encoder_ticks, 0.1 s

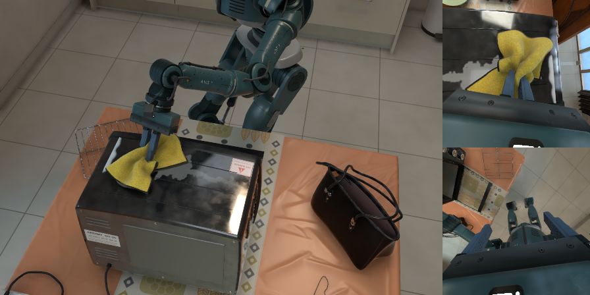R joints 154 0 -110 52 -28 115 -125, 352 1 1375, 0 0 -100, 0 -100 0, 110. L joints 77 36 -34 55 32 -92 28, 667 465 1089, 46 27 -84, 51 -86 1, 10. Torso joints 389. Camera 980 1274 2041, -37 -56 -74, -84 54 2
3795,2048,796,2644,1735,3357,629,110,2928,2460,1662,2674,2416,1004,2366,10,389

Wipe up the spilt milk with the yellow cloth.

3795,2047,795,2642,1734,3358,628,110,2934,2427,1651,2651,2396,1047,2372,5,389
